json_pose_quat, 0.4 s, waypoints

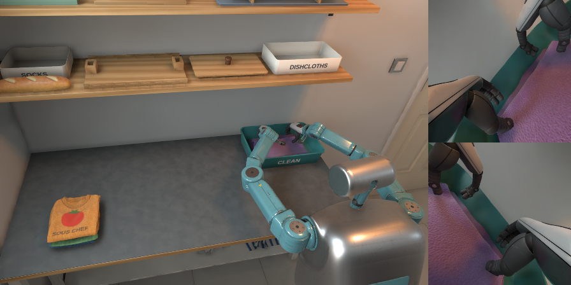R 830 -78 847, 31 0 -95, 93 23 30, 42, tips 15 18 125, 21 76 125, 4 75 125. L 831 97 846, 30 -1 -95, -92 25 -30, 42, tips 15 -18 124, 21 -75 125, 4 -75 125. Base. Camera -411 740 1950, 73 -22 -64, -23 -97 7
{"right": {"position": [0.830, -0.078, 0.847], "rotation": [0.123, 0.613, 0.775, 0.095], "gripper": 0.042, "thumb": [0.015, 0.018, 0.125], "index": [0.021, 0.076, 0.125], "middle": [0.004, 0.075, 0.125]}, "left": {"position": [0.831, 0.097, 0.846], "rotation": [0.120, -0.606, 0.780, -0.097], "gripper": 0.042, "thumb": [0.015, -0.018, 0.124], "index": [0.021, -0.075, 0.125], "middle": [0.004, -0.075, 0.125]}, "base": [0.000, 0.000, 0.000]}

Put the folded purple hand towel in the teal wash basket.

{"right": {"position": [0.829, -0.080, 0.906], "rotation": [0.098, 0.615, 0.779, 0.074], "gripper": 0.044}, "left": {"position": [0.829, 0.100, 0.906], "rotation": [0.094, -0.609, 0.784, -0.077], "index": [0.021, -0.076, 0.125], "middle": [0.004, -0.076, 0.125]}}
